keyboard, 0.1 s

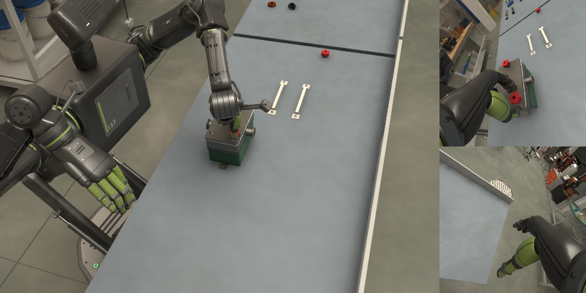R -278 736 612, 0 100 0, 88 0 -48, 96, tips 15 -12 123, 21 106 124, 4 106 125, -13 107 122, -28 104 102. L -21 951 982, 1 100 1, -2 1 -100, 41, tips 14 -19 124, 24 -74 126, 6 -75 125, -10 -41 66, -21 -39 60. Base. Camera 1092, -5 72 70, 100 7 0

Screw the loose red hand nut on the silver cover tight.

L> x9 thumb 0 -2 0 index 0 3 0 middle 0 2 0
